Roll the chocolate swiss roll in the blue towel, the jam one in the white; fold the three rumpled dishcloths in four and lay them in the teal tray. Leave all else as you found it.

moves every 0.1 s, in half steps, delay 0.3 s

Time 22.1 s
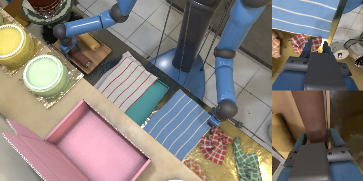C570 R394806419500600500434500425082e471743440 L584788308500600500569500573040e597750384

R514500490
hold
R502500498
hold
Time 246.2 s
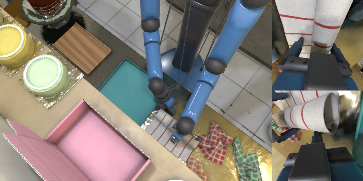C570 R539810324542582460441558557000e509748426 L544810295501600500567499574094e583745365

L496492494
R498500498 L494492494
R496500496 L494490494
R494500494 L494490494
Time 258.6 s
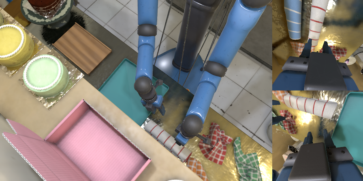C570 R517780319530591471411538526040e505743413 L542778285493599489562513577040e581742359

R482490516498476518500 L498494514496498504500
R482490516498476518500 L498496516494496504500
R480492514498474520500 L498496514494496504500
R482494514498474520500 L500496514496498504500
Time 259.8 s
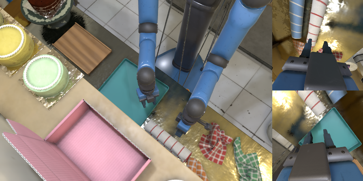C570 R504775328503597476406495467040e506744417 L541775294485596476556528578040e586748372

R480496510498474520500 L498494516496498504500
R482496510496474520500 L498496516494498504500
R482496510496474518500 L500496514494498504500
R482496510498476518500 L500494514496498504500
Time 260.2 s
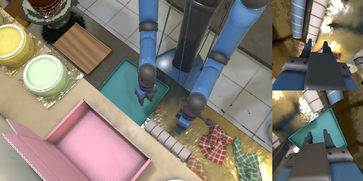C570 R500774331494596474416481450040e506745420 L541774297483595472553532578040e589749376

R482496508498476520500 L498494514496498502500
R484496506498474520500 L498496514496498502500
R484498508498476518500 L500496512496498504500
R486498506498480516500 L500496510494498504500
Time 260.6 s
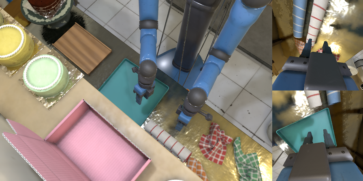C570 R496773333485594470431469435040e507747424 L541773300481593468551537578040e591750381

R490498504498484512500 L500498510496498502500
R492500504498488508500 L500496508498498502500
hold
hold
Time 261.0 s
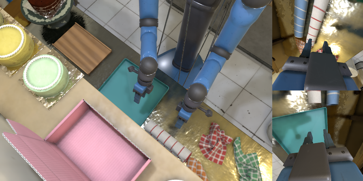C570 R492772334479592466448460425040e507748428 L541773303479591465549541577040e593750385

hold
B496501497
L500500500 B486505489
B472510478
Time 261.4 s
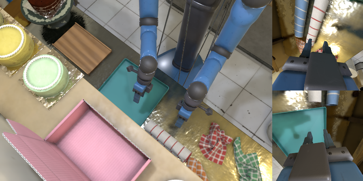C570 R492772334478591464451458423040e507748430 L541772303479591464548542577040e594751386

B459514468
B450517462
B448518459
B451517461
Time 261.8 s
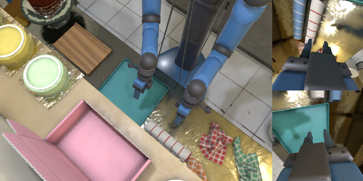C570 R492773342477591466448459426040e511748435 L540773309478591466552541575040e597750388

B459514467
B472510476
B487506488
B498506497
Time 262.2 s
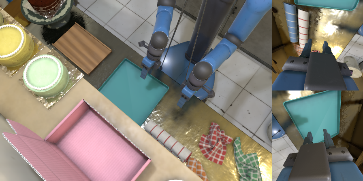C570 R502772368472591468439458433040e530748456 L545771329473591468560542568040e609750399

B502514500
B501526500
B499538500
B499544500
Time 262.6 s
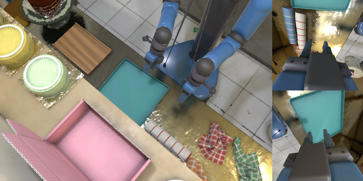C570 R505772372471591469437458435040e538748462 L546772332472591469562542566040e614751402

B499545500
B499539500
R494502502500500500500 B499527500
B500513499
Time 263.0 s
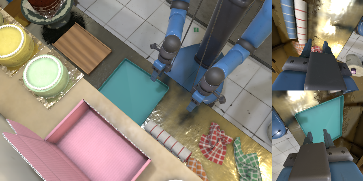C570 R517772360471591470437458435040e548748452 L558772320472591469562542566040e625750391

hold
hold
B500500500
R502498498 B500504501
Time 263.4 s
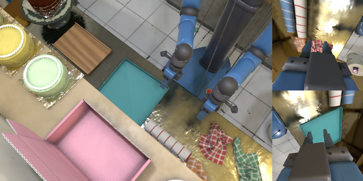C570 R525772352470591470437458434040e558748443 L567773312472591469562542566040e634751383

B500506501
B500507500
B500507500
B500507500
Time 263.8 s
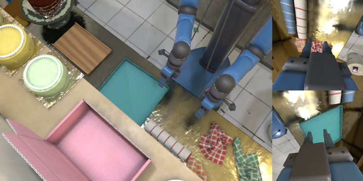C570 R524772353471591469437458435040e558748443 L566772313472591469563542566040e634750383

B500507500
B500508499
B500508500
B500509500
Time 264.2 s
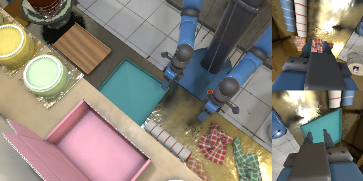C570 R527772350471591470437458435040e560748441 L568772310472591469562542566040e636751381

B500510500
B500511500
B500510500
B500510500
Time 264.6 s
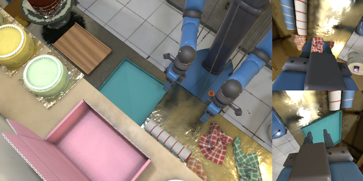C570 R529772348471591470437458435040e563748438 L571772308472591469563542566040e639750378

B500510500
B500511500
B500511500
B500510500
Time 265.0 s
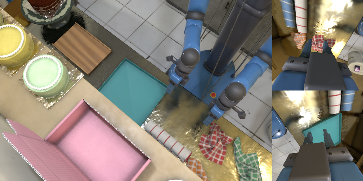C570 R533772345471591470437458435040e566748435 L574772305472591469563542566040e642750375

B500509500
B500509500
B500509500
B500508500
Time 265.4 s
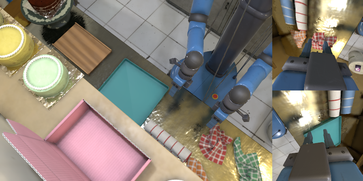C570 R536772341471591470437458435040e570748432 L578772301472591469563542566040e646750372

B500507500
B500507500
B500506500
B500505500
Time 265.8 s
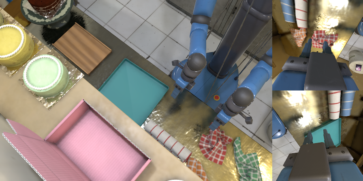C570 R539772339471591470437458435040e572748429 L580772299472591469563542566040e648750369

B500504500
hold
B500501500
hold
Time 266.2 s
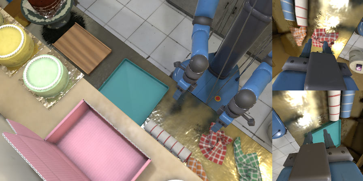C570 R541772337471591470437458435040e574748427 L582772297472591469563542566040e650750367

hold
B500501499
hold
B500502500
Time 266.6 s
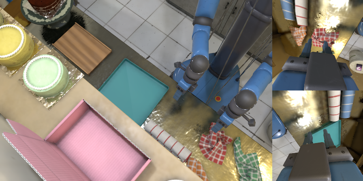C570 R541772337471591470437458435040e575748427 L582772297472591469563542566040e651750367

hold
B500502500
B500502500
B500503500
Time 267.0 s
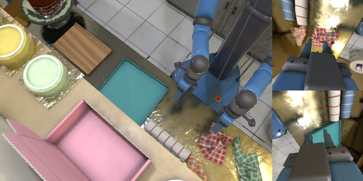C570 R541772336471591470437458435040e575748427 L583772296472591469563542566040e651750366

B500503500
B500503500
B500503500
B500504500
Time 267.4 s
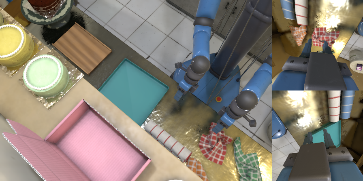C570 R542772336471591470437458435040e576748426 L583772296472591469563542566040e652750366

B500504500
B500504500
B500504500
B500505500
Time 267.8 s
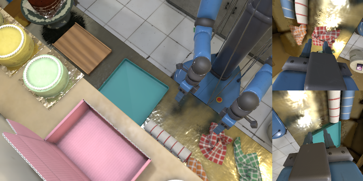C570 R543772335471591470437458435040e577748425 L585772295472591469563542566040e653750365

B500505500
B500505500
B500505500
B500505500
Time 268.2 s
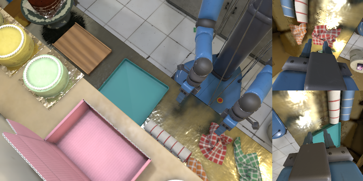C570 R544772333471591470437458435040e578748424 L586772293472591469563542566040e654750363

B500505500
B500505500
B500506500
B500506500
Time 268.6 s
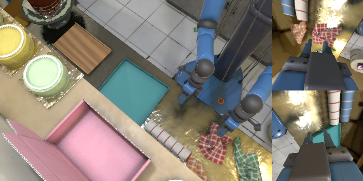C570 R546772332471591470437458435040e580748422 L588772292472591469563542566040e656750362

B500498500
hold
hold
hold
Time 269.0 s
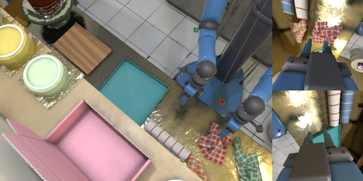C570 R548772330471591470437458435040e582748420 L589772290472591469563542566040e658750360

hold
hold
hold
hold
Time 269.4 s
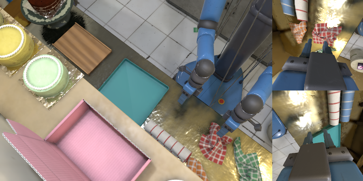C570 R546772332471591470437458435040e581748421 L588772292472591469563542566040e657750361

hold
hold
hold
hold
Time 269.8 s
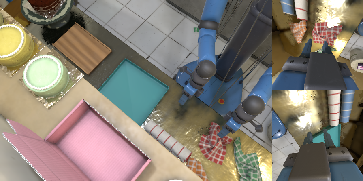C570 R547772331471591470437458435040e581748421 L589772291472591469563542566040e657750361

hold
hold
hold
R510498486500498496500 L502498492504498500500
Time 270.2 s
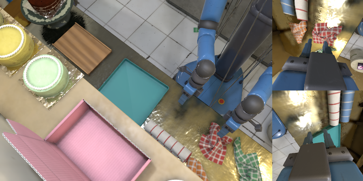C570 R547772331471591470437458435040e581748421 L588772291472591469563542566040e657750361

R520496468502494490500 L506496480508494502500
R530496448504490486500 L510496468512490504500
R537496436504488482500 L512496460516488504500
R539494432504488480500 L512494456518488504500
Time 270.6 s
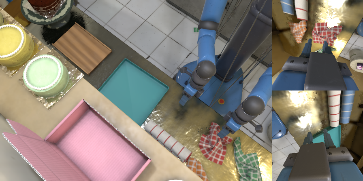C570 R548772329473591469437459434040e581748420 L589772290472591471562541567040e656750360

R539494432504488480500 L512494458516488504500
R541492434504488480500 L512494460516486502500
R541492436502488480500 L512492462516486502500
R541492436502488480500 L512492460516488504500
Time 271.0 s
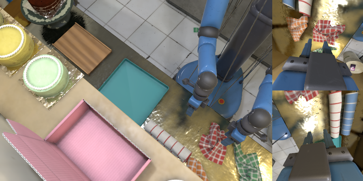C570 R556771315488595471438470427040e578744407 L591771281471594479554534577040e652749353

R539492436504488480500 L512492460516488504500
R535492440502488482500 L510494462516488504500
R532494446502490484500 L508494466514490504500
R526494460502492488500 L506494474510492502500
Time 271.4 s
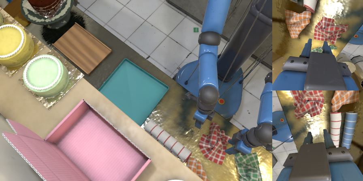C570 R565770300506596473442481421040e576736393 L594770272471595488545525586040e649746343

R518494472500494492500 L506496484506494500500
R510498486
L502498500
R500498502 L500498500500500500500
